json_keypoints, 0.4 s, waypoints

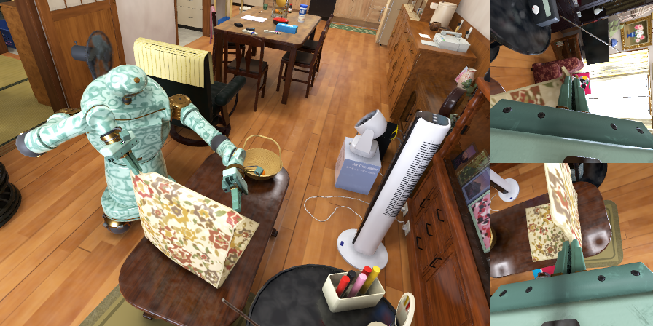R 684 -36 937, 35 36 -86, 67 -74 -4, 3. L 935 223 909, 92 -34 -21, 2 -49 87, 3. Camera 1501 -81 1598, -69 38 -62, 42 90 9
{"right": {"points": [642.0, -79.3, 1041.1, 676.2, -27.1, 937.9, 691.7, -44.4, 936.9]}, "left": {"points": [824.6, 263.7, 933.9, 934.8, 217.2, 919.0, 934.4, 228.2, 899.1]}}

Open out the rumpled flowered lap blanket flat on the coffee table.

{"right": {"points": [681.7, -127.3, 971.6, 710.2, -84.3, 862.7, 724.1, -98.7, 862.5]}, "left": {"points": [873.5, 178.6, 870.2, 990.1, 148.8, 866.3, 990.8, 160.1, 849.8]}}
